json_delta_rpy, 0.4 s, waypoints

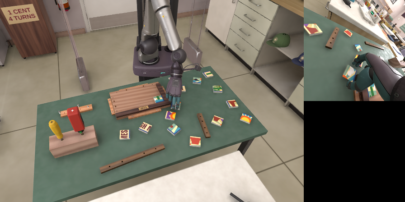R 469 137 881, 0 0 -100, 98 -20 0, 58, tips 15 10 124, 24 83 126, 6 83 125, -10 40 66, -21 39 59. Base. Camera 1212 -4 1675, -69 1 -73, 2 100 0

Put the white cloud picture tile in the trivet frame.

{"arm": {"position": {"x": 0.1, "y": 0.6, "z": -17.0}, "rotation": {"roll": 0.0, "pitch": 0.0, "yaw": -0.8}, "thumb": {"thumb_x": 0.1, "thumb_y": -0.2, "thumb_z": 0.0}, "index": {"index_x": 0.0, "index_y": 0.2, "index_z": 0.0}, "middle": {"middle_x": 0.0, "middle_y": 0.1, "middle_z": 0.0}, "ring": {"ring_x": -0.1, "ring_y": 0.0, "ring_z": 0.1}, "little": {"little_x": 0.1, "little_y": 0.1, "little_z": 0.2}}}
